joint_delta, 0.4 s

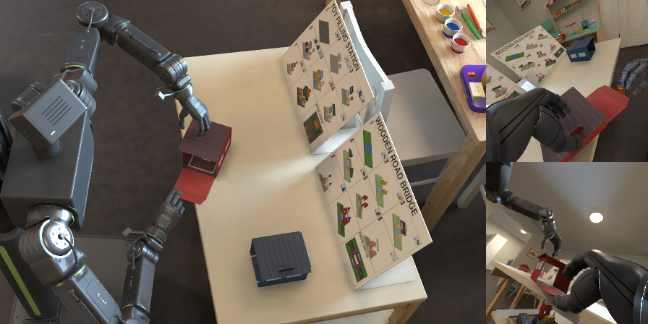R joints 43 38 -101 115 -95 -36 149, 340 86 23, 26 86 -44, 41 31 86, 33, tips 13 17 104, 20 62 105, 5 62 105, -9 34 55, -18 33 50. L joints 110 93 -113 133 90 -53 17, 384 270 123, -14 -18 -97, -90 43 4, 42, tips 13 -12 105, 18 -67 105, 3 -66 105, -11 -67 102, -23 -69 92. Torso joints 599. Base. Camera 437 -871 1680, 6 55 -83, 100 0 7

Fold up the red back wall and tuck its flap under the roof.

R574500442455388524523501t500500500i500501500m500500499r500500500l500500500 L499502499502498501500501t500500500i500500501m500500501r500500500l500500500 B500500500
